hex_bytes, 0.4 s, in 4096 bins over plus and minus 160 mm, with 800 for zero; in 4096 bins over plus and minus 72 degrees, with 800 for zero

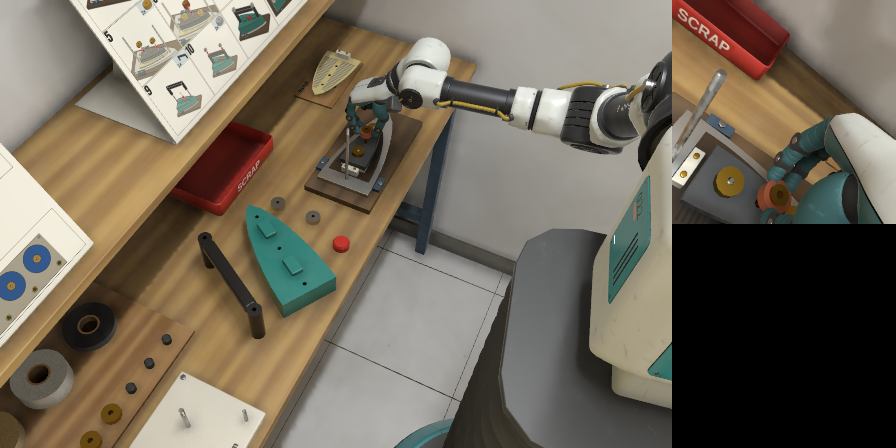R 71 945 978, 0 100 0, -89 0 45, 19, tips 14 28 124, 24 63 125, 6 62 126, -10 43 56, -22 41 51. Base. Camera 1035, 1 79 61, 100 -1 0

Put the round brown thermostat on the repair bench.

7FF7F9770800800800F30800800800800800800800800800800800800800800800800800800
